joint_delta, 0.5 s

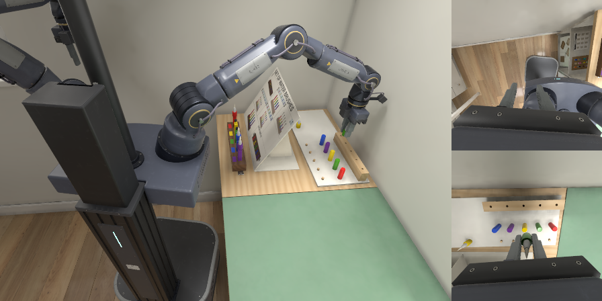R joints 52 49 -33 52 20 66 -4, 278 -740 168, -1 2 -100, -96 -29 0, 21. L joints -17 -21 1 121 -18 87 20, 236 234 423, 0 0 -100, 0 -100 0, 40. Torso joints 590. Base. Camera -591 -410 806, 73 12 -67, 15 -99 -2

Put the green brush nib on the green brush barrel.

R458466523465364683227490 B500500500
